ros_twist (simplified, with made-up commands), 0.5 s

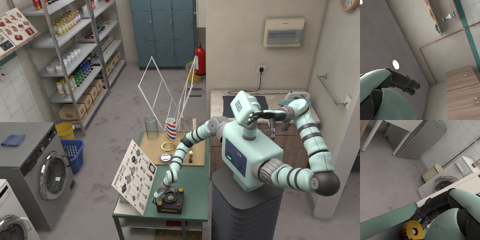R 440 -225 937, -1 0 -100, 100 -10 -1, 22, tips 13 21 104, 20 56 106, 5 56 105. L 155 256 1711, 81 55 -21, -58 69 -44, 81, tips 13 10 103, 18 -89 104, 3 -90 105. Base. Camera 737 892 2340, -32 -76 -57, -90 42 -6

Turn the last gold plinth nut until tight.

right_twist: {linear: {x: 0.002, y: 0.000, z: 0.002}, angular: {x: 0.00, y: -0.02, z: -1.97}}
right_gripper: {position: 0.007}
right_thumb: {thumb_x: 0.000, thumb_y: 0.000, thumb_z: 0.000}
right_index: {index_x: 0.000, index_y: 0.000, index_z: 0.000}
right_middle: {middle_x: 0.000, middle_y: 0.000, middle_z: 0.000}
left_twist: {linear: {x: -0.001, y: 0.002, z: 0.000}, angular: {x: 0.00, y: 0.00, z: 0.00}}
left_gripper: {position: 0.081}
left_thumb: {thumb_x: 0.000, thumb_y: 0.000, thumb_z: 0.000}
left_index: {index_x: 0.000, index_y: 0.000, index_z: 0.000}
left_middle: {middle_x: 0.000, middle_y: 0.000, middle_z: 0.000}
cmd_vel: {linear: {x: 0.000, y: 0.000}, angular: {z: 0.000}}
